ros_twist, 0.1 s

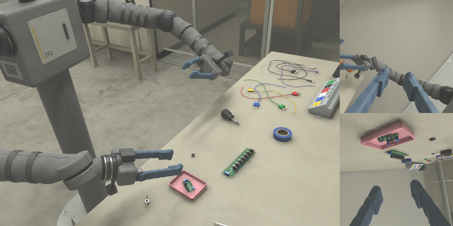R 701 -202 941, 58 75 -32, -79 62 0, 50. L 602 130 1055, -10 -94 33, -77 28 57, 27. Camera 1027 -682 1490, -46 70 -55, 86 49 -9

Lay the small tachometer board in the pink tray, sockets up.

right_twist: {linear: {x: -0.002, y: -0.007, z: 0.010}, angular: {x: 0.00, y: 0.00, z: 0.00}}
right_gripper: {position: 0.050}
left_twist: {linear: {x: 0.000, y: 0.000, z: 0.000}, angular: {x: 0.00, y: 0.00, z: 0.00}}
left_gripper: {position: 0.027}
